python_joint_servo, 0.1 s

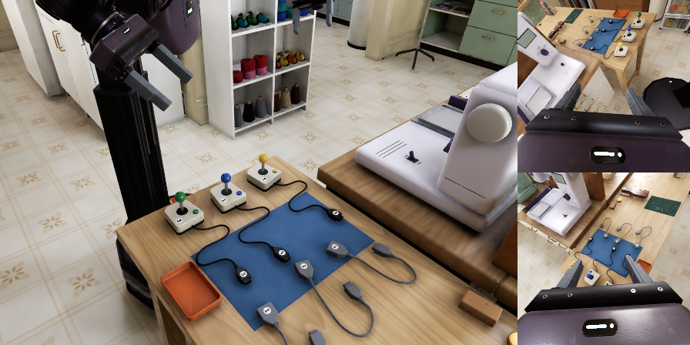R joints 165 10 70 136 78 26 -55, 225 -499 336, 74 -5 -67, -15 -98 -9, 80. L joints 85 54 -71 112 -59 24 -135, 462 29 298, 3 -75 -66, -90 26 -34, 84. Torso joints 723. Camera 423 -1068 604, -8 80 -60, 99 10 1
right.servo_j([2.878, 0.170, 1.223, 2.381, 1.355, 0.456, -0.951])
right.gripper.move(0.080)
left.servo_j([1.490, 0.934, -1.246, 1.962, -1.028, 0.419, -2.354])
left.gripper.move(0.084)
torso.move(0.723)

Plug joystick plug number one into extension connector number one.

right.servo_j([2.772, 0.192, 1.405, 2.398, 1.243, 0.264, -0.878])
right.gripper.move(0.040)
left.servo_j([1.416, 0.852, -1.249, 2.013, -0.931, 0.270, -2.223])
left.gripper.move(0.044)
